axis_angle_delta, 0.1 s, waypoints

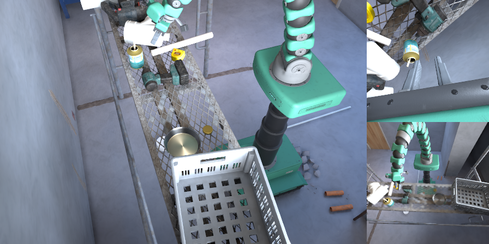R 587 -228 245, 42 -18 -89, 51 86 7, 28. Camera 786 790 1055, -17 -56 -81, -95 31 -2

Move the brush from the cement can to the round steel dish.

position: 0.3 -5.2 -1.8; rotation: 0.05 -0.78 -0.63 8.0
